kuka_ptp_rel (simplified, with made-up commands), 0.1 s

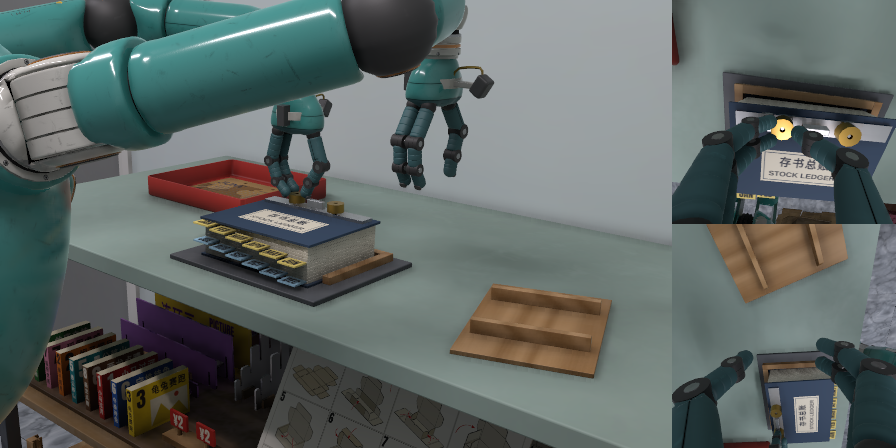R joints 115 88 -80 93 -74 96 31, 509 -371 174, 0 0 -100, -100 0 0, 69, tips 0 -43 146, 12 43 146, -12 43 147. L joints 126 18 -87 58 -73 86 -20, 535 -101 102, 0 1 -100, 9 -100 -1, 15, tips 0 17 145, 12 -16 147, -12 -15 147. Torso joints 415. Base. Camera -376 -979 406, 72 63 -28, 66 -75 1

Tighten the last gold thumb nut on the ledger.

R: GRIP(69.6)
L: PTP_REL {A1 -0.44, A2 -0.20, A3 0.91, A4 -0.29, A5 -0.68, A6 0.78, A7 -12.21}
L: GRIP(12.4)
